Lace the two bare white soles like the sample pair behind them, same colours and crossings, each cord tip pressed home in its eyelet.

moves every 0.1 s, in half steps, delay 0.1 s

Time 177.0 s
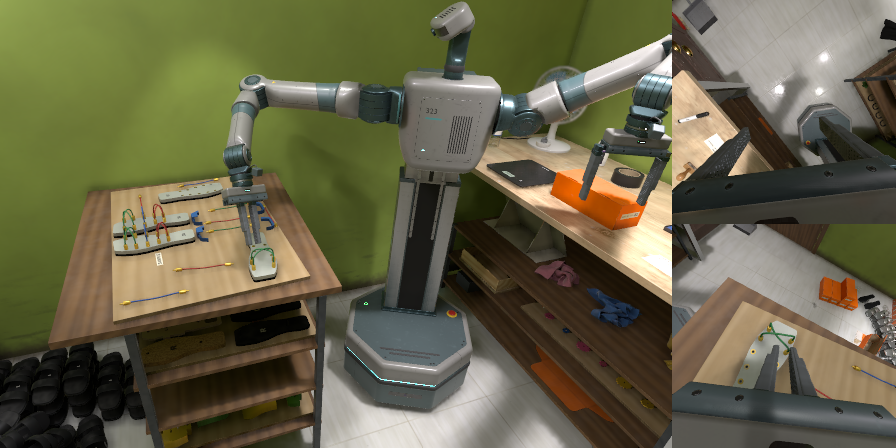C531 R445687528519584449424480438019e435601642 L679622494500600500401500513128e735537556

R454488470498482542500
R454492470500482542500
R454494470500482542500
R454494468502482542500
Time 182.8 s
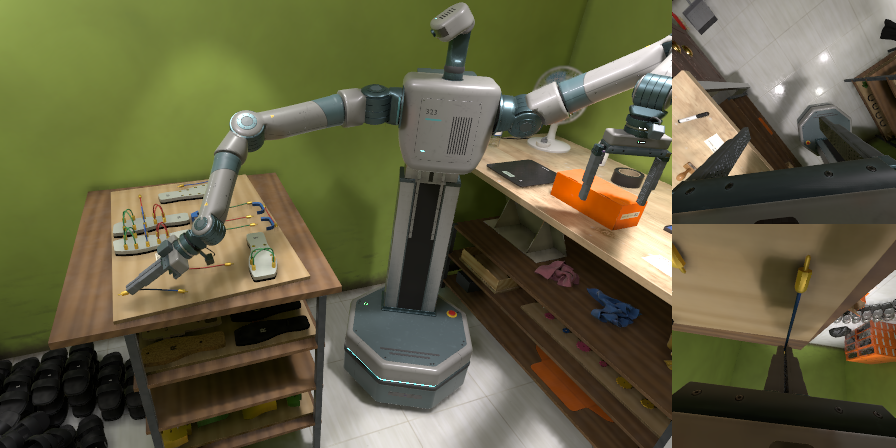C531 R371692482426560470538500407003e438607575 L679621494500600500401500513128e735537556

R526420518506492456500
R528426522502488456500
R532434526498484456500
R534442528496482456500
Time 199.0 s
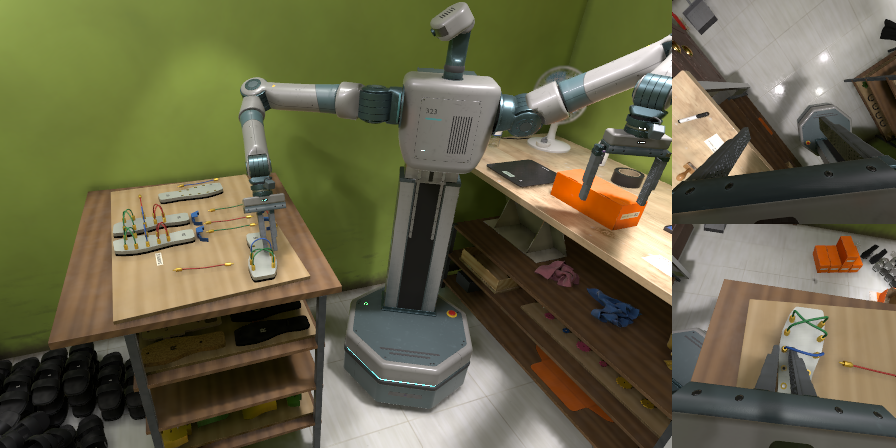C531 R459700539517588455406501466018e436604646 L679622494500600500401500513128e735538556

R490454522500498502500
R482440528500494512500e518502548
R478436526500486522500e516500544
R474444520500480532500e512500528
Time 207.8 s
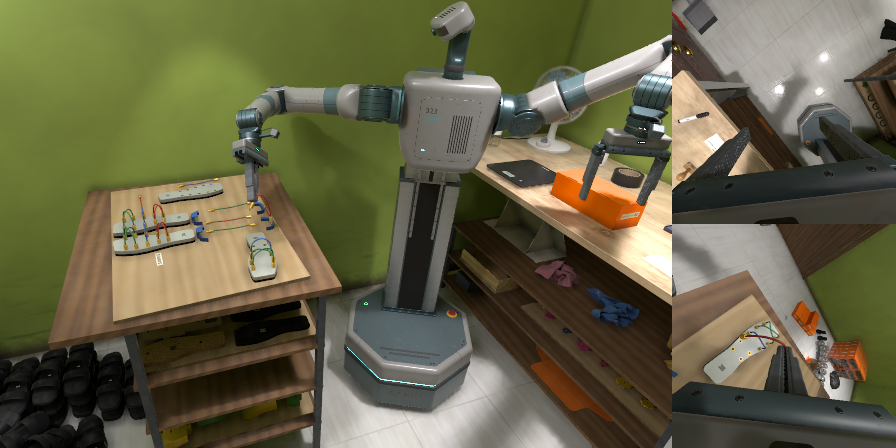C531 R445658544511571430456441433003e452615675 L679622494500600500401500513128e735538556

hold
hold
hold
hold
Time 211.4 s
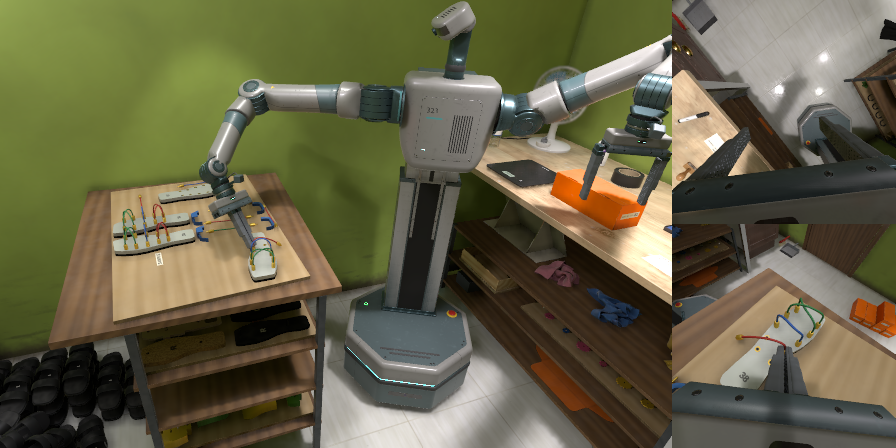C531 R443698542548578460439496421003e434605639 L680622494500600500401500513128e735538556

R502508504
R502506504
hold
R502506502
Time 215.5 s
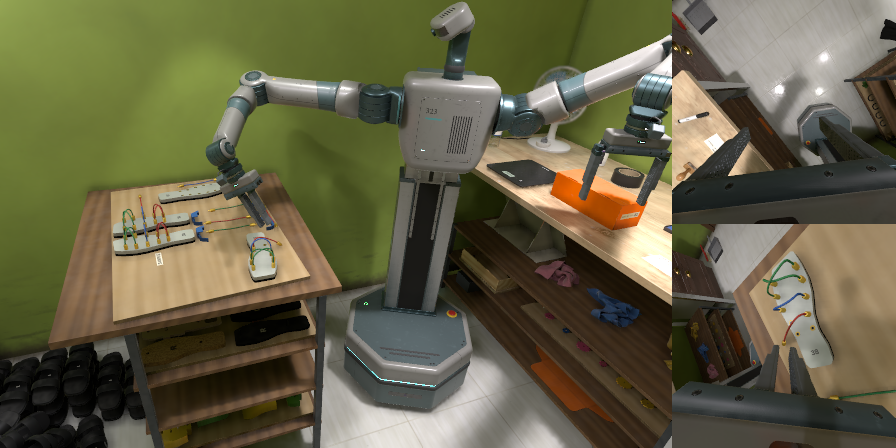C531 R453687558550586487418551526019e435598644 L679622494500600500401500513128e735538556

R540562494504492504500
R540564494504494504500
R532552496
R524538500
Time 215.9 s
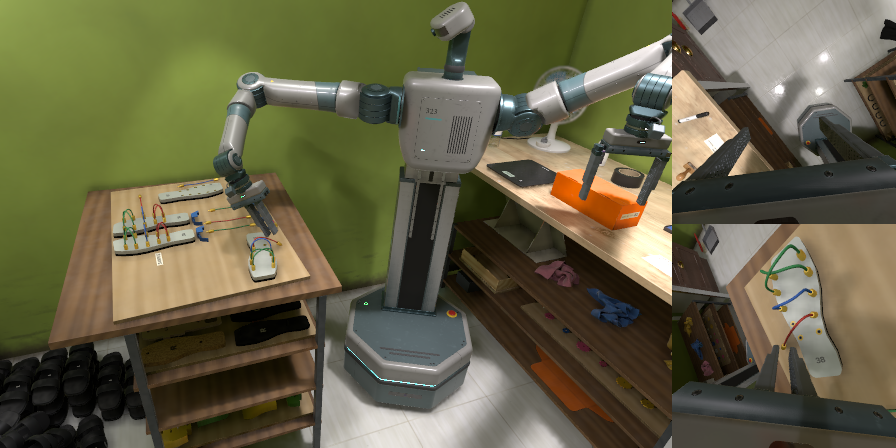C531 R459698557548587492416549523019e434599637 L679622494500600500401500513128e735538556

hold
R506506502
hold
hold
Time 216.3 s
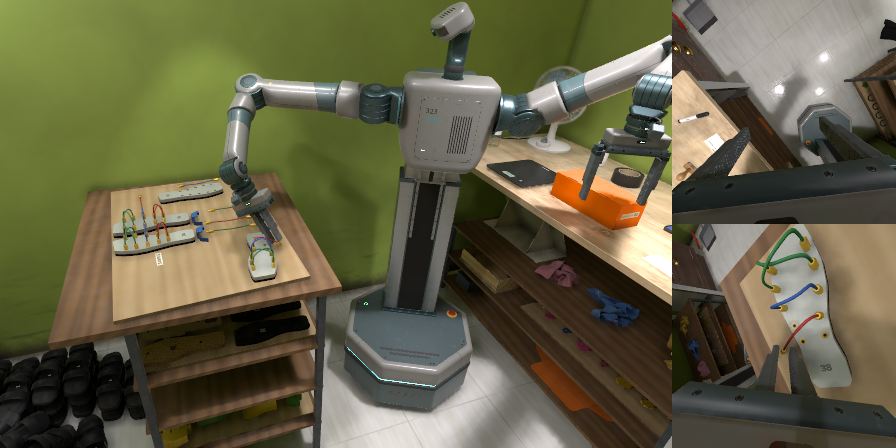C531 R461702557548587492416549523019e433599636 L679622494500600500401500513128e735538556

R502498500500500500482
hold
hold
hold
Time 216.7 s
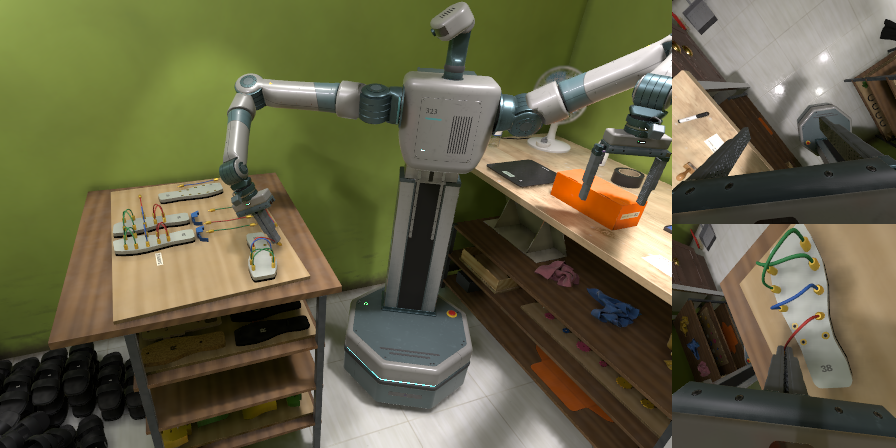C531 R461702557548587492416549523003e433599635 L679622494500600500401500513128e735538556

hold
hold
R500484502496498504500
R500472502492496508500
R502466502484494514500e510494546
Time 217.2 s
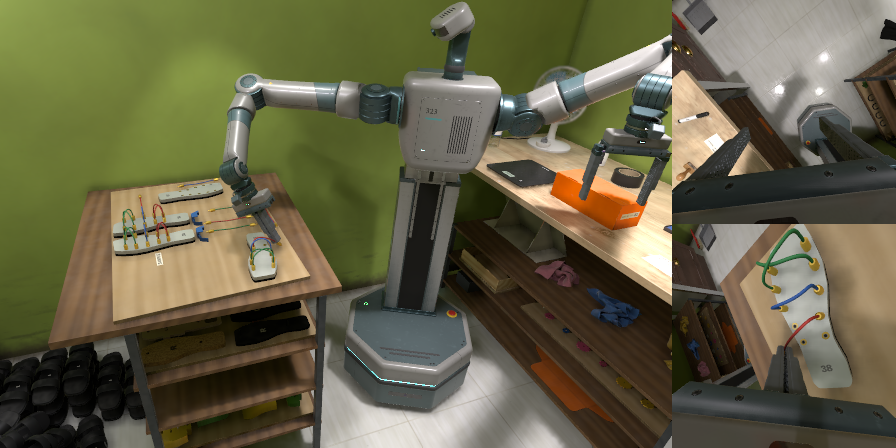C531 R461701557547588491415548522003e434599637 L679622494500600500401500513128e735538556

R502466502478492520500e512498554
R500470502474490524500
R496470500472488526500
R490478498468486528500
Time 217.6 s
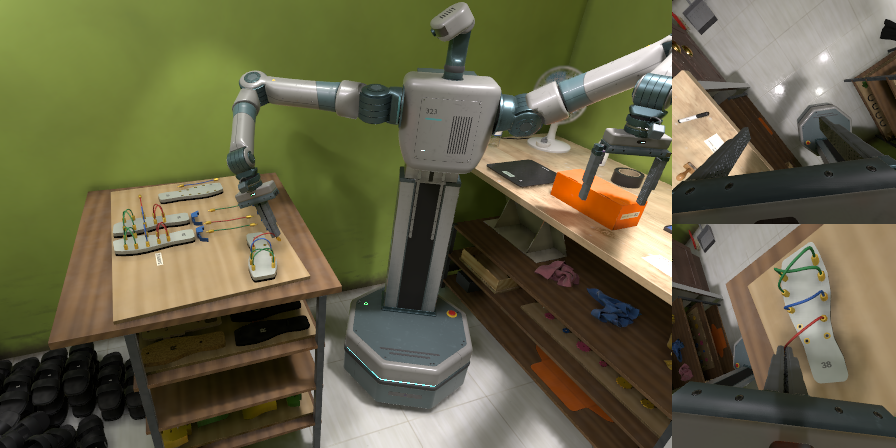C531 R461695557537591482409539512003e437598648 L679622494500600500401500513128e735538556

R486484494468486528500
R484490494466486528500
R482494492466488526500
R480496492466488526500
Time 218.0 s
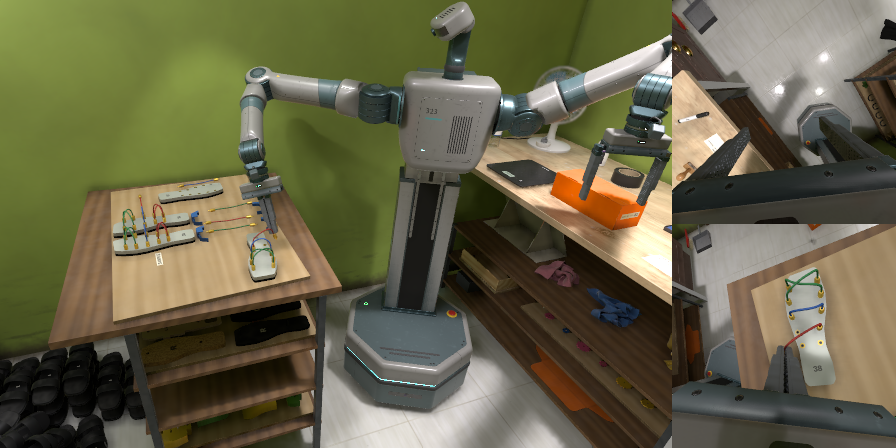C531 R458693556523591466403524498003e440596657 L679622494500600500401500513128e735538556

R480496492466488524500e522506546
R482496494468488522500
R482498494470488520500
R482500494476492516500
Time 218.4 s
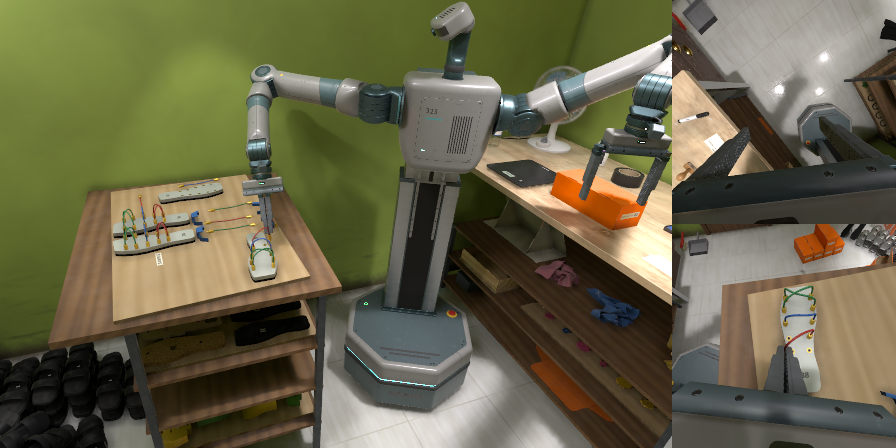C531 R455693554514586450401509487003e444597664 L679622494500600500401500513128e735538556

R484500494482494512500
R488500498490496508500
R494500500494498504500
hold
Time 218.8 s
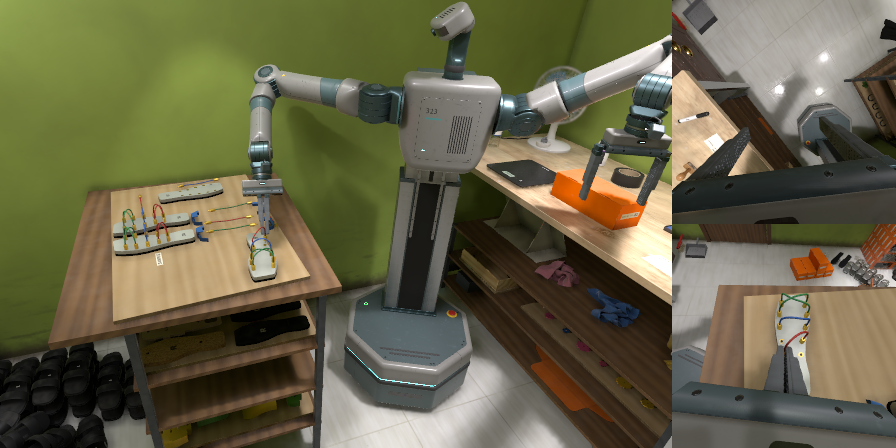C531 R452693553510581442401500483003e445597666 L679622494500600500401500513128e735538556

hold
hold
R502502502
R502506504
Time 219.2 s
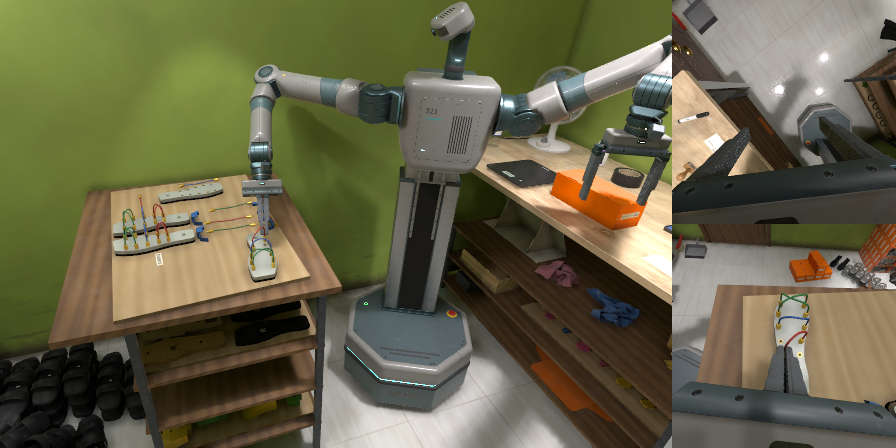C531 R452693553510580442401500483003e445597667 L679622494500600500401500513128e735538556

R500512504
R500514502
R500520500504500500500
R500526500506500498500
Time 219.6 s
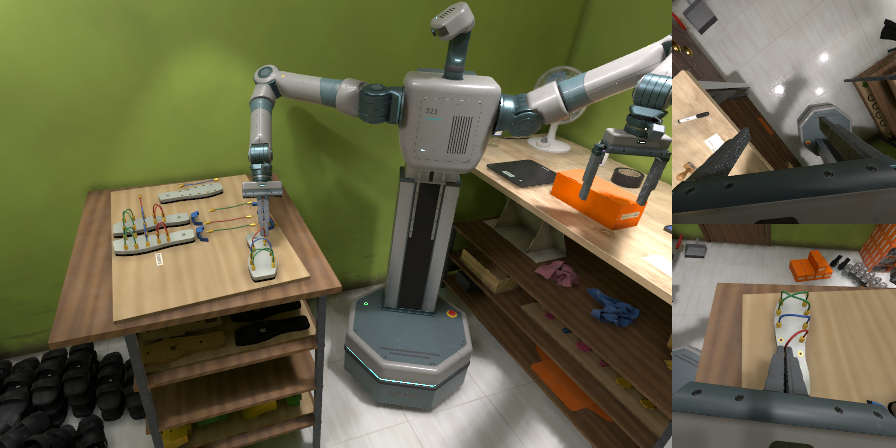C531 R452695553510580441401500483003e445598665 L679622494500600500401500513128e735538556

R500534502506500498500
R500540504
R500538504
R500532504e494514486
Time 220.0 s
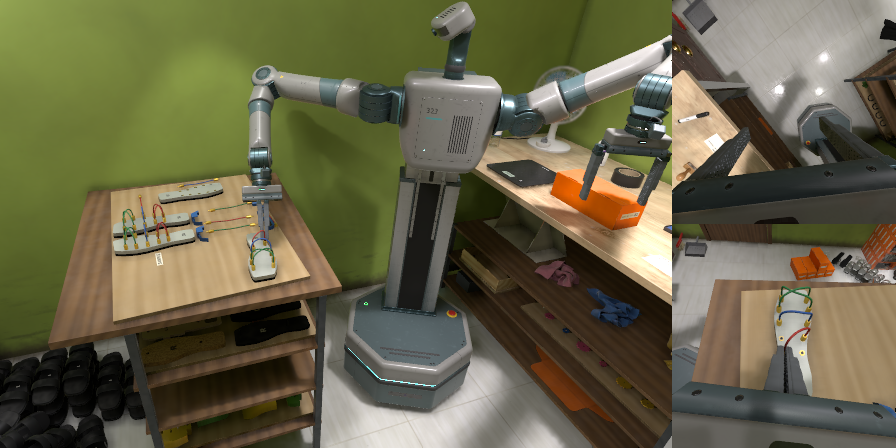C531 R452698553510580441401500483003e443598663 L680622494500600500401500513128e735538556

R500520504
R500510504
R500506504
R500506502
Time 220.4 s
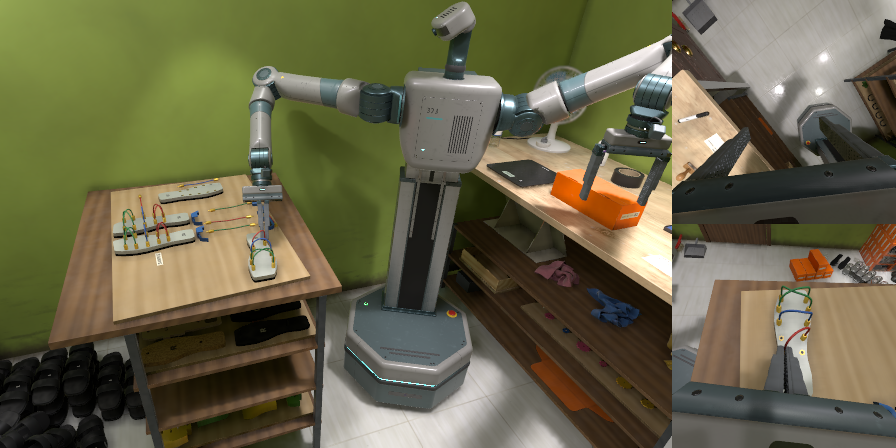C531 R452698553511581442401501483003e444598664 L680622494500600500401500513128e735538556

R500506502504500500500
hold
hold
R500508502502500500515
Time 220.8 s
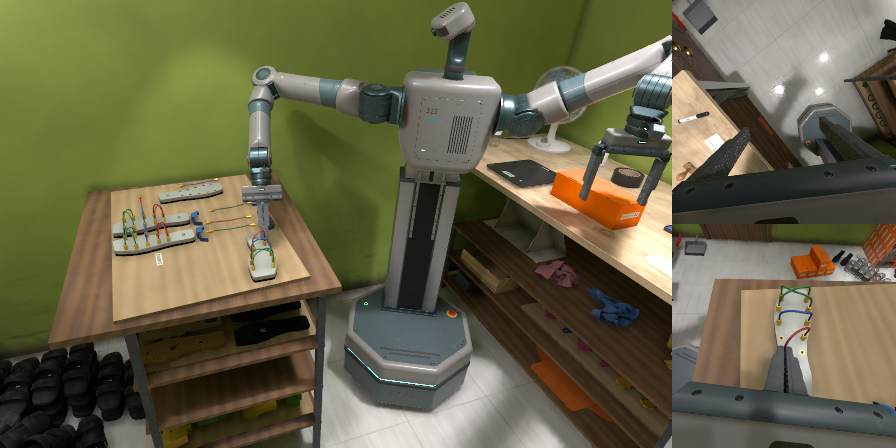C531 R452698553511582443401501483003e443598663 L680622494500600500401500513128e735538556

hold
hold
hold
R502494506
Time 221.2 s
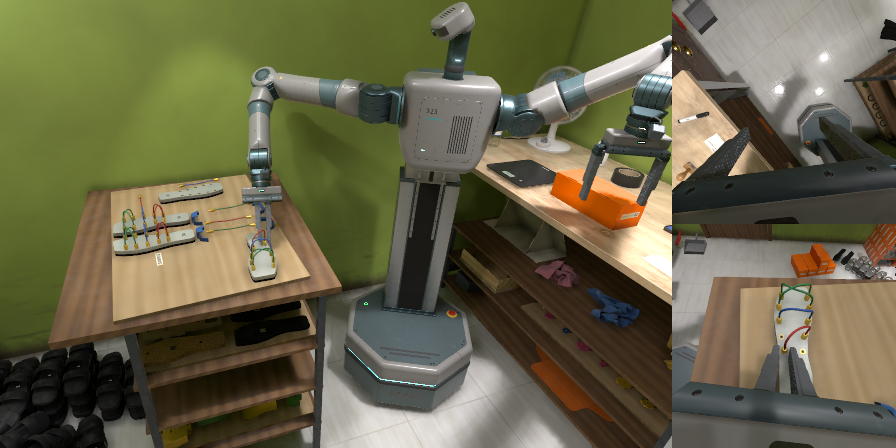C531 R451700553511582444401501483018e443598663 L679622493500600500401500513128e735538556

R498478518
R492460532502500498500
R484452542508506490500e522472536
R478454544514510482500e520478534
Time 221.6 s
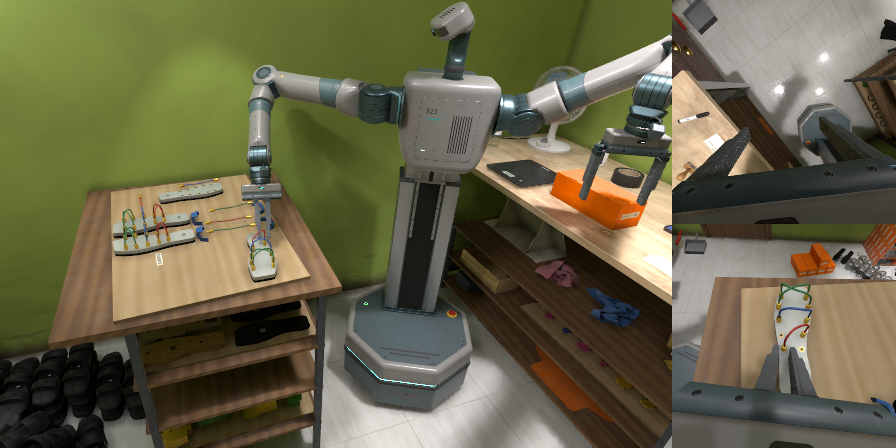C531 R450695556511583445401502483018e446595667 L679622494500600500401500513128e735538556

R476466540520516474500
R476476534524518470500
R478484530528518470500
R476488528528520470500
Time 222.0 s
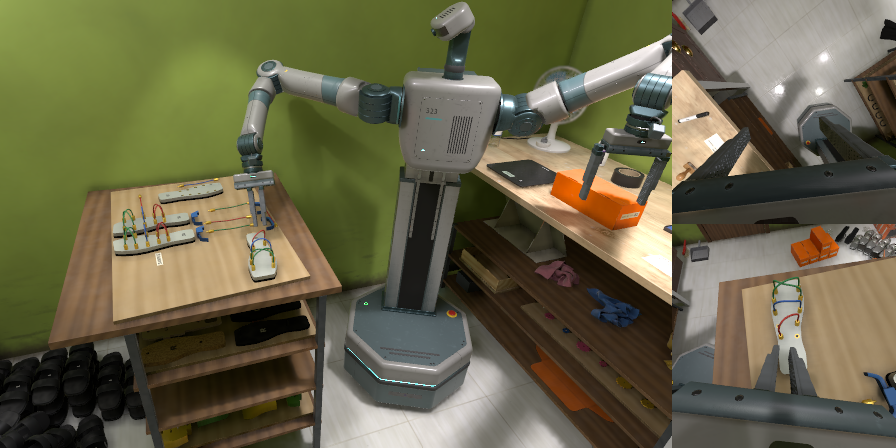C531 R446690563519586454402519494018e447593668 L679622494500600500401500513128e735538556

R476490528530520472500
R474494530530520472500
R474494530530520474500
R474496530532522474500
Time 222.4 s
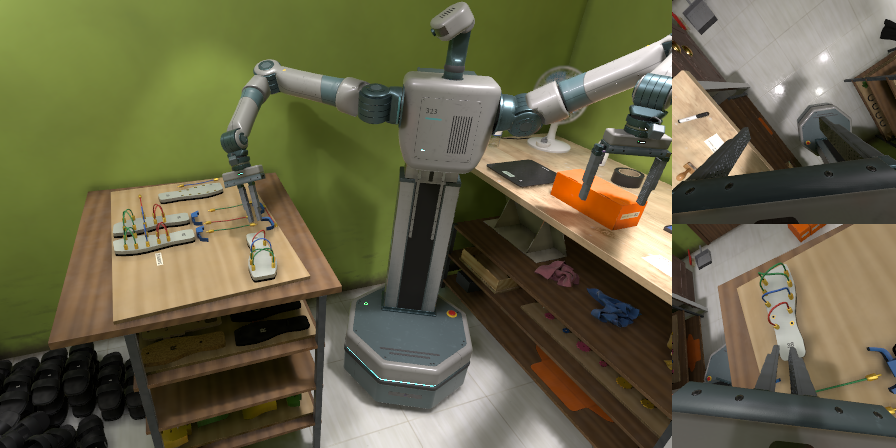C531 R442689568530589467407535511018e444592663 L679622494500600500401500513128e735538556

R474498530532522476500
R474500530534520476500
R474500530534520478500
R474500530534520478500
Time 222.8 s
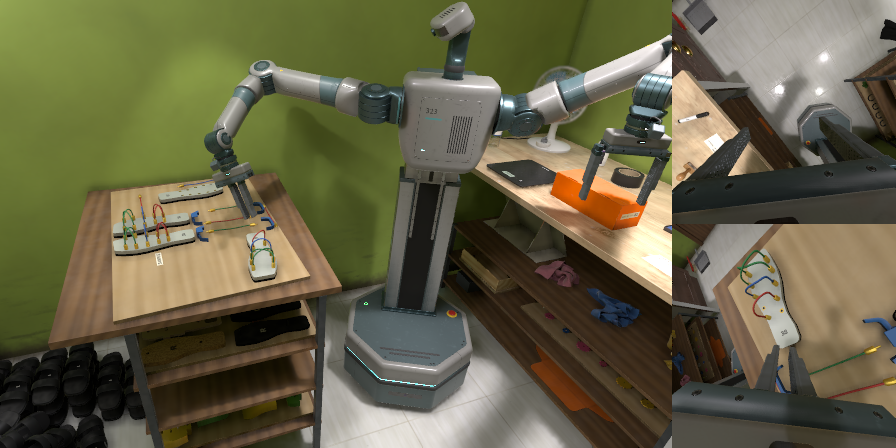C531 R437689573540589480416545530018e440592656 L679622494500600500401500513128e735538556

R476500530534520480500
R474500530536520480500
R474500530538520482500
R474502528538520482500
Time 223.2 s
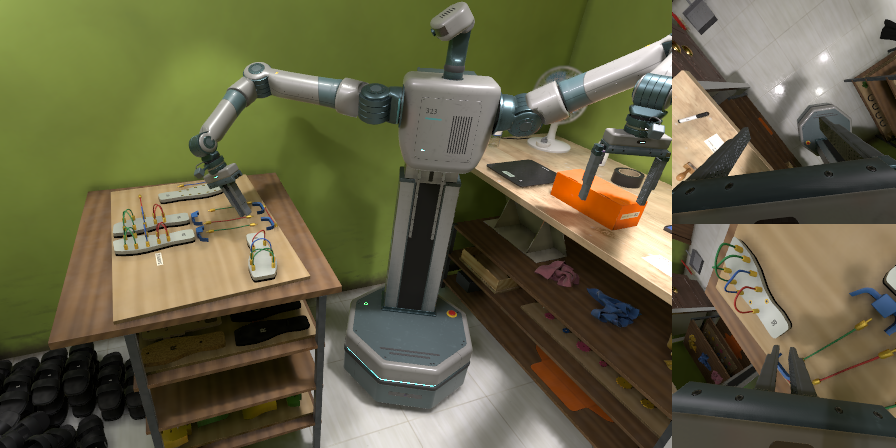C531 R432689578550586493427547550018e437593647 L679622494500600500401500513128e735538556

R476504528538518482500
R476504530538518484500
R476504530540518484500
R476504530540518486500
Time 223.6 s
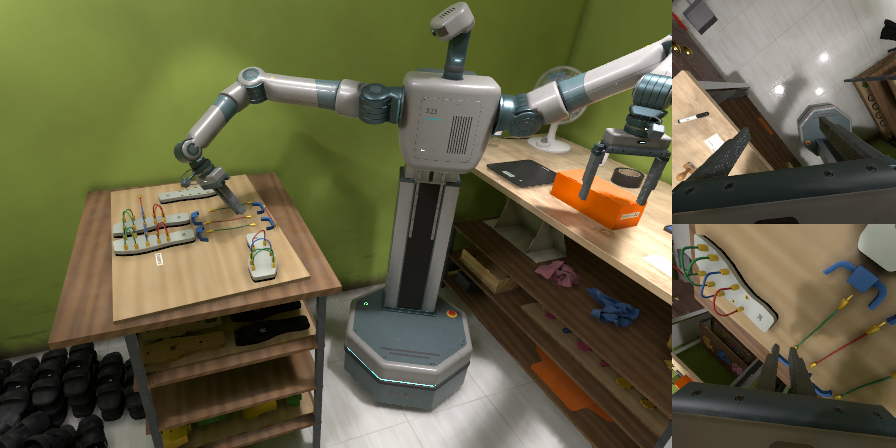C531 R427690583559580506439540568018e434596637 L679622494500600500401500513128e735538556

R476506530540516486500
R476508530540516488500
R476508528542514488500
R476508528542514490500
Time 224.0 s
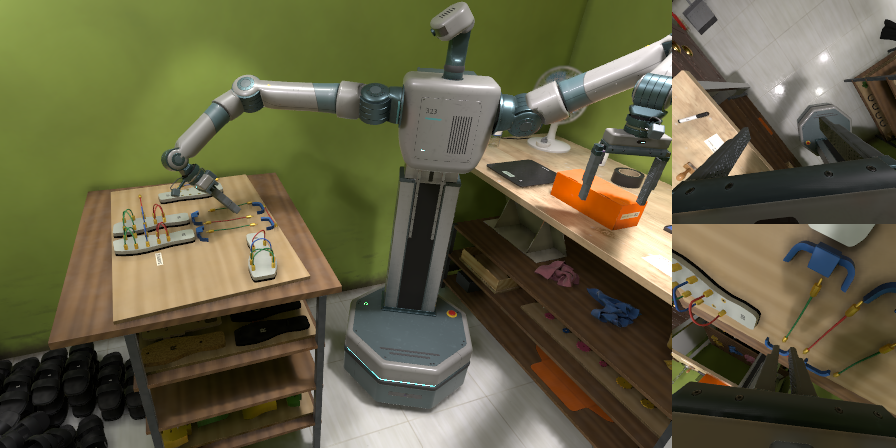C531 R422691588567572517450527582018e431602624 L679622494500600500401500513128e735538556

R476508528542512490500
R474510530540512492500
R472512532534510494500
R472514534526508496500
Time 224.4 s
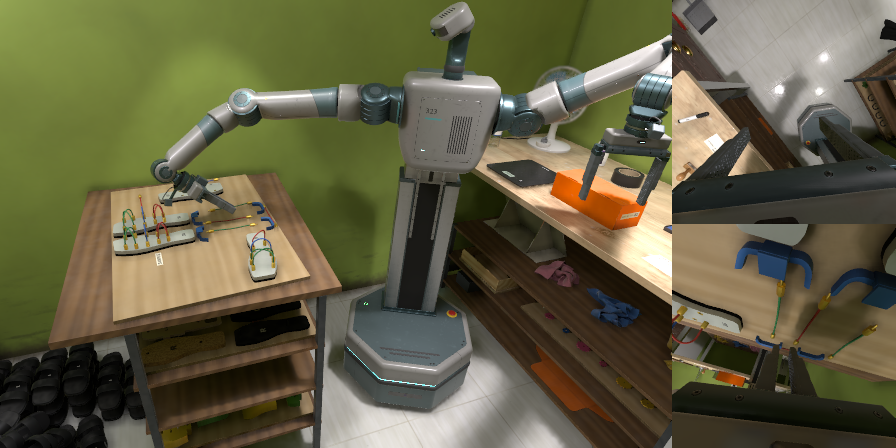C531 R417693592574561528458508591018e432611610 L679622494500600500401500513128e735538556

R480510526516504498500
hold
hold
hold
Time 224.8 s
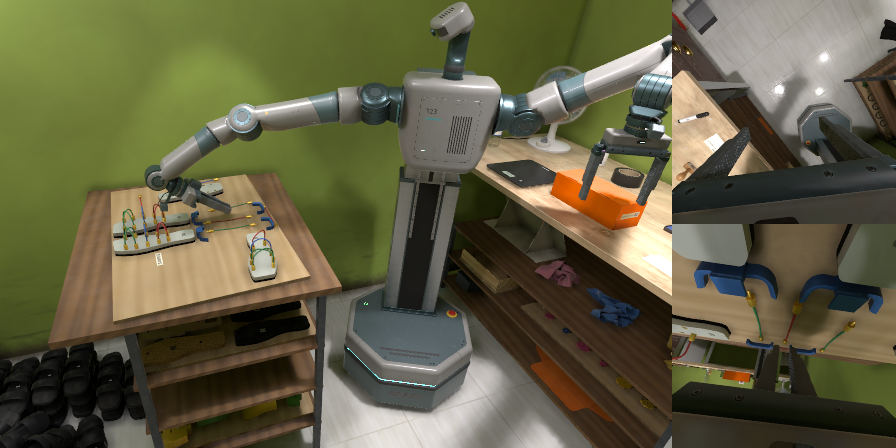C531 R414695596576557532461500592018e433617604 L679622494500600500401500513128e735538556

hold
R524514514500504500500
R544532528500508500500
R560542534500510500500
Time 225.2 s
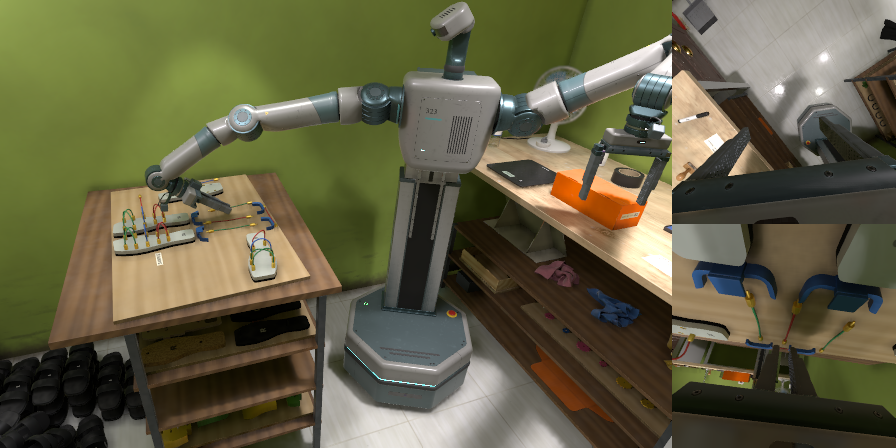C531 R416697597576557531462500592018e432615608 L679622494500600500401500513128e735538556

R560540530
R550532520
R538522514
R522512508500502500500
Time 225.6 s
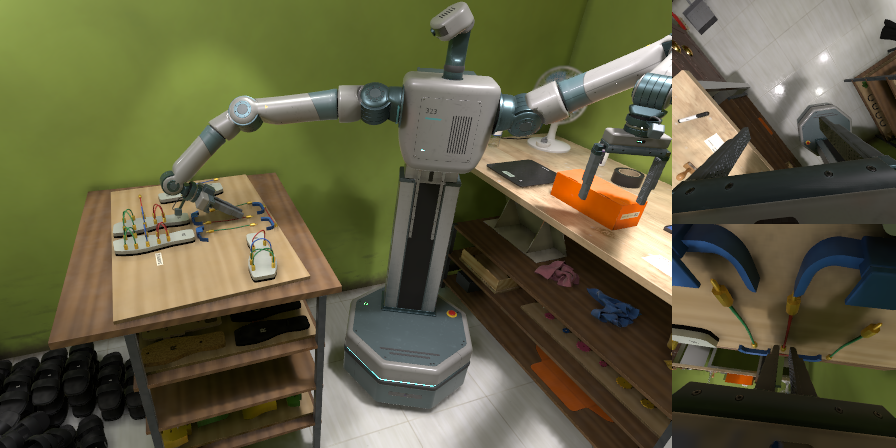C531 R425704602577557529465500594018e432611615 L679622494500600500401500513128e735538556

R510504504
hold
hold
R502498502500500500482
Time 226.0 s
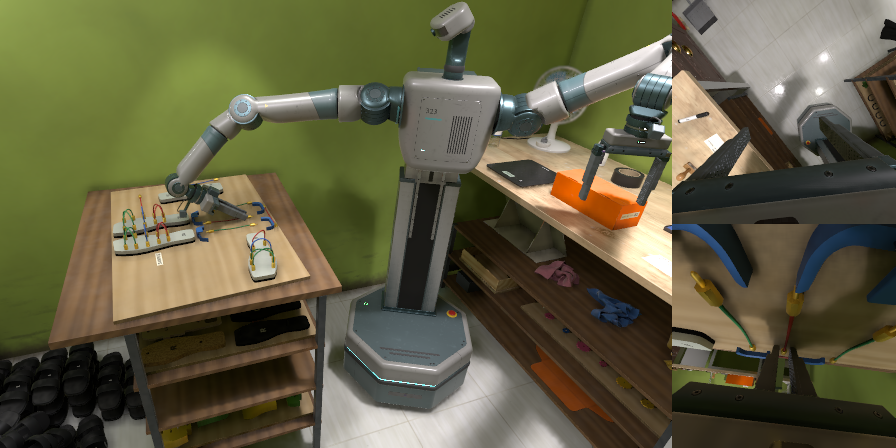C531 R427705602577557528466500594018e432611615 L679622494500600500401500513128e735538556

hold
hold
hold
hold
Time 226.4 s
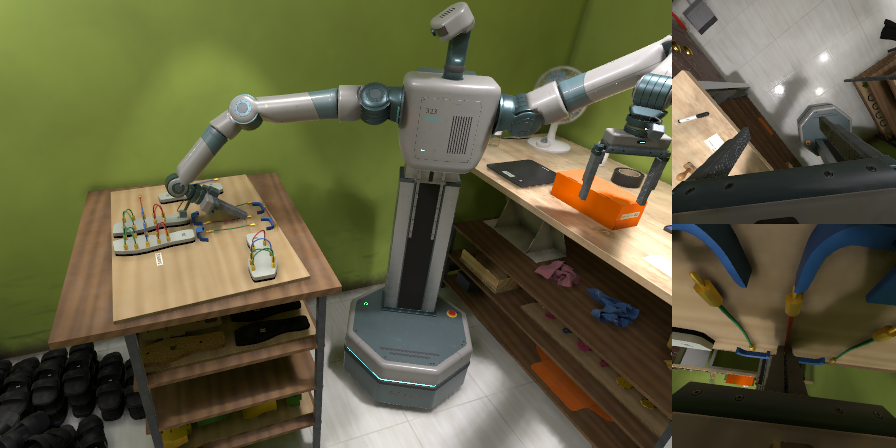C531 R427705603577557528466500594002e432611615 L679622494500600500401500513128e735538556

hold
R502474500498500504500
R502448500496500508500
R504422498492500518500
R508412496488502528500e510416614 Le498498498
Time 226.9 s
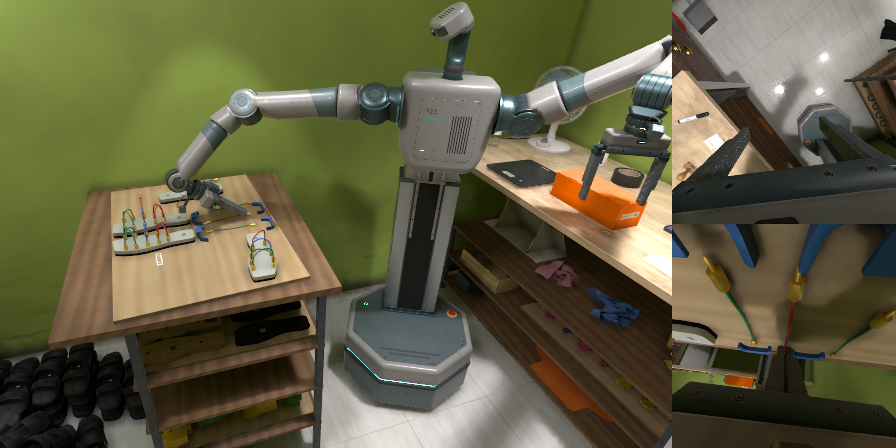C531 R427698602574561527466500594002e431604623 L679622494500600500401500513128e735538556

R510406490484506534500e522420634
R512410486482510536500
R514418482478516532500
R514426478476522528500
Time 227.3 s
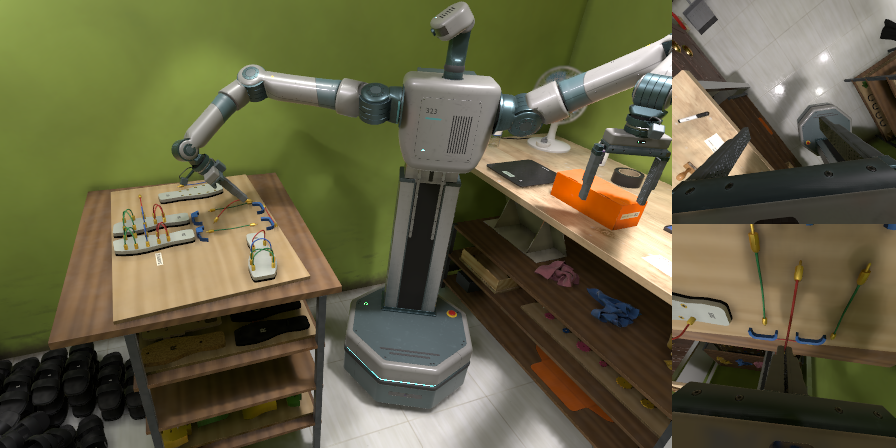C531 R429683600560578517470502595002e436590646 L679622494500600500401500513128e735538556

R516434472474526526500
R520440468474526528500
R524446462476526530500
R528454456476524530500
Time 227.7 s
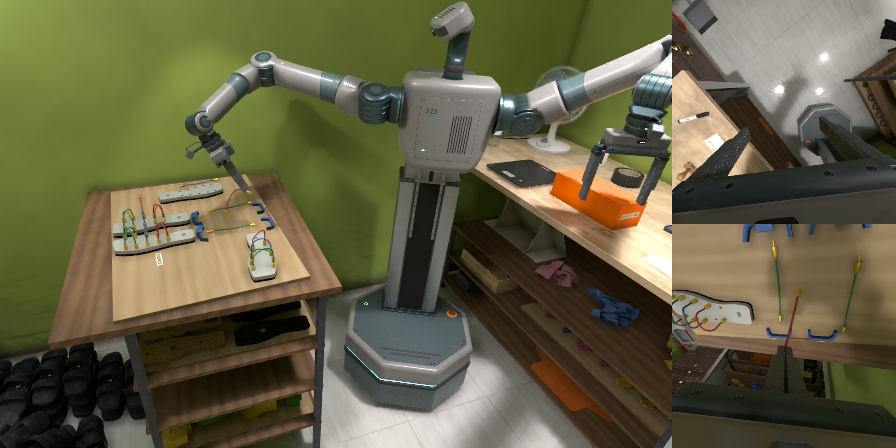C531 R432672594546589497483513598002e445583663 L679622494500600500401500513128e735537556

R530464450478524532500
R530472444480524534500e536480550
R532480440484524536500e528480536
R534486438486522536500
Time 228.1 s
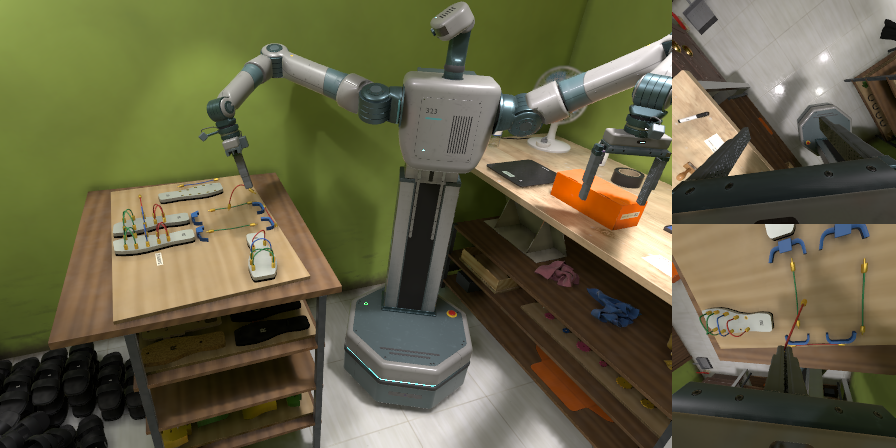C531 R436667585525595481494521598002e451578672 L679622494500600500401500513128e735537556

R536492434488522538500
R538494430490522538500
R546496414488526532500e476496460
R552496400484528526500e462516442
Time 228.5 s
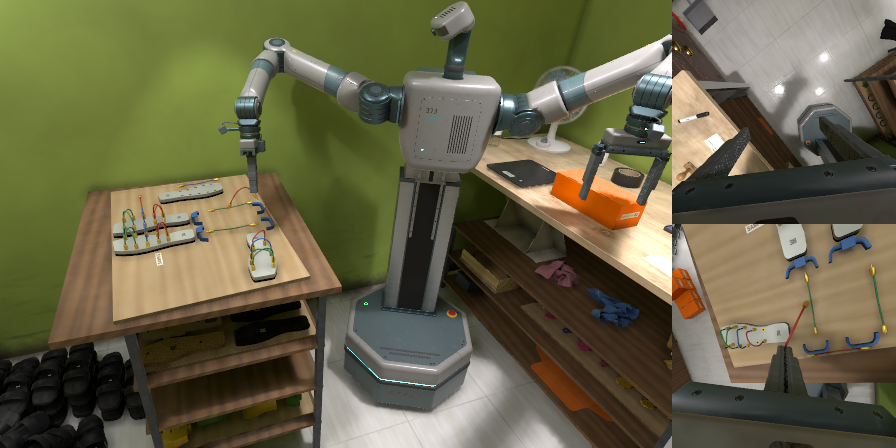C531 R443667572500596474502526596002e451574670 L679622494500600500401500513128e735537556

R554498388482532520500e446540424
R554502388480534518500e440554404
R546526400480530514500
R536550422484526512500
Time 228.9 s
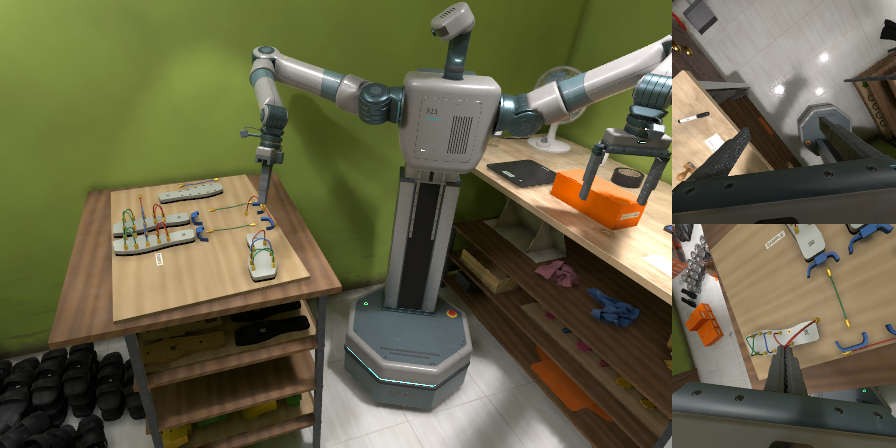C531 R452668553483592465516537591002e441582655 L679622494500600500401500513128e735538556

R522552454490516508500
R512538480
R504524498
R502518504
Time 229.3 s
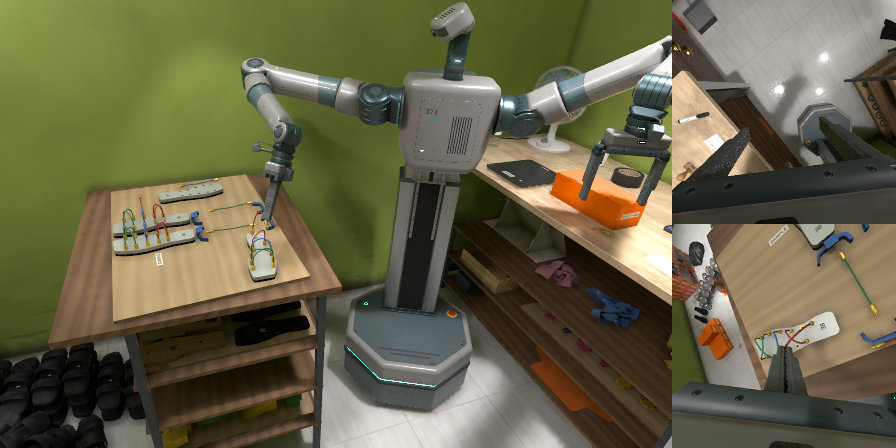C531 R455676547478590463521542588002e436588645 L679622494500600500401500513128e735538556

R502516502
R502516502
R500516500502500502500
R500516500506500506500
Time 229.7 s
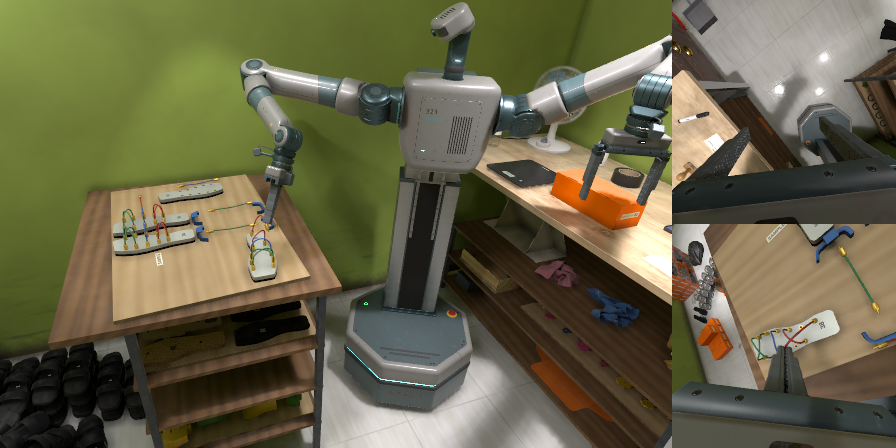C531 R455679547477590463521542589002e436588643 L679622494500600500401500513128e735538556

R502516500516500514500
R504514498526500522500
R504514498532500528500
R504514496536500530500
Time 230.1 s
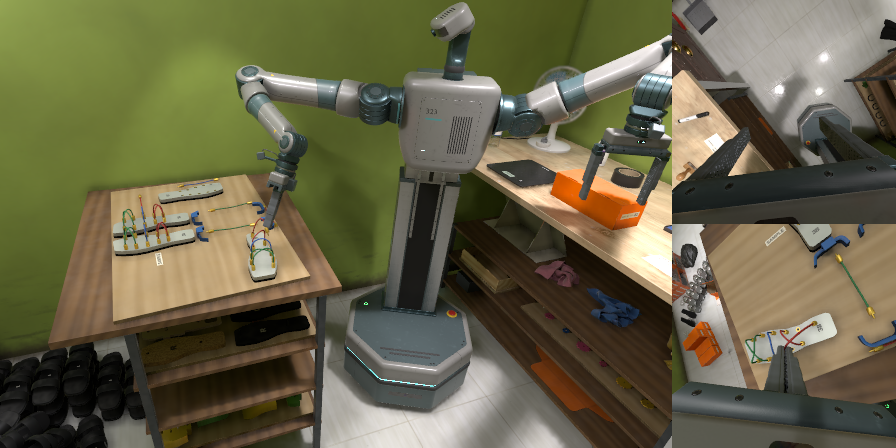C531 R455682546468591474516532593002e432595631 L679622494500600500401500513128e735538556

R504514498536502532500
R506512498536502532500
R506514498534500530500
R506514498534500528500e512562382
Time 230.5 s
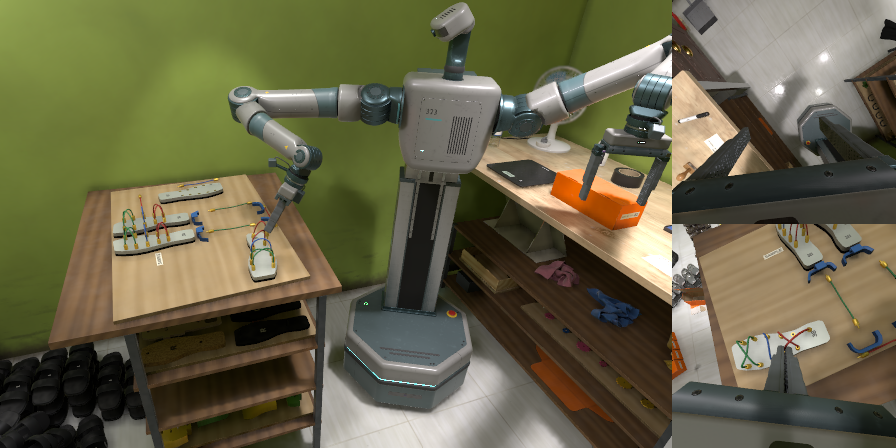C531 R456685545451587494513514598002e431608609 L679622494500600500401500513128e735538556

R504518500530500526500
R504522498522500520500
R502532500514500512500
R500538502506500506500
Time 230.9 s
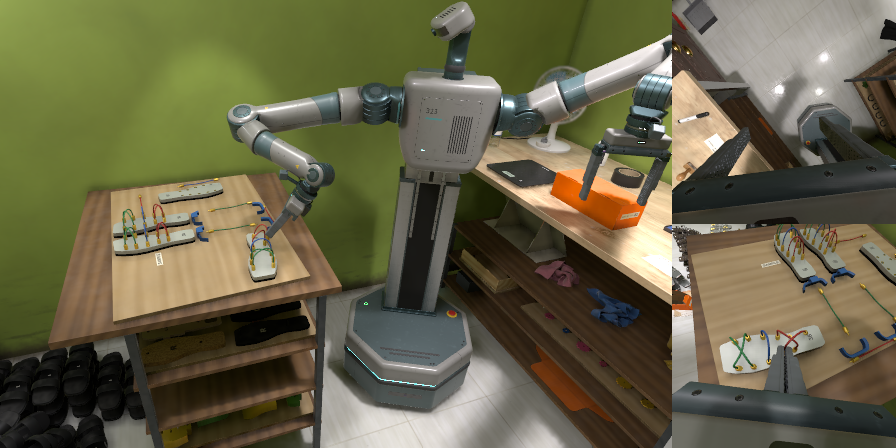C531 R456690545441580507512500599002e434616595 L679622493500600500401500513128e735538556

R500528504
hold
hold
hold
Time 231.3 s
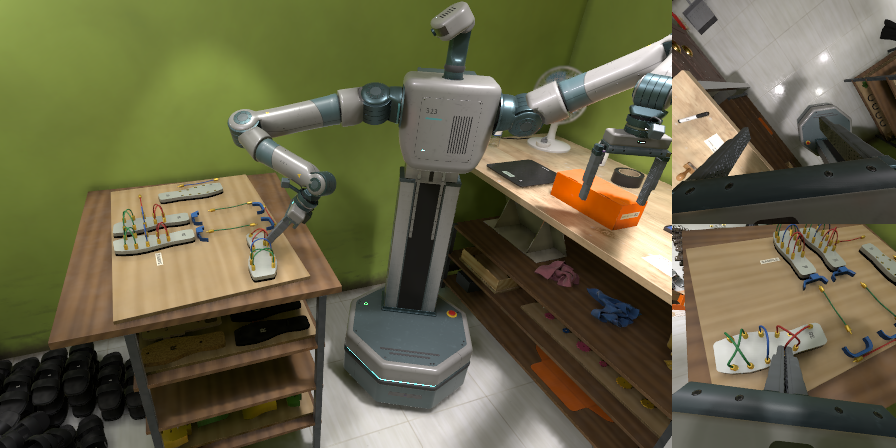C531 R456693545440580507512500599002e434618593 L679622494500600500401500513128e735538556

hold
R502504500
R502510500
R502516500
